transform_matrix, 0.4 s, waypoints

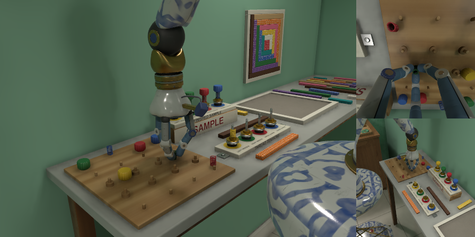R 448 152 31, -1 -1 -100, 32 95 -1, 10, tips 0 -13 147, 12 7 148, -11 7 148. Base. Camera -80 468 314, 80 -51 -32, -54 -84 -4
matrix: -0.946 0.324 -0.005 0.448 0.324 0.946 -0.007 0.152 0.003 -0.008 -1.000 0.031; gripper: 0.010; thumb: 0.000 -0.013 0.147; index: 0.012 0.007 0.148; middle: -0.011 0.007 0.148
base: 0.000 0.000 0.000

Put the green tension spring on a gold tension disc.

matrix: -0.946 0.324 -0.005 0.447 0.324 0.946 -0.007 0.136 0.003 -0.008 -1.000 0.059; gripper: 0.000; thumb: 0.000 -0.009 0.144; index: 0.006 0.003 0.144; middle: -0.004 0.003 0.143
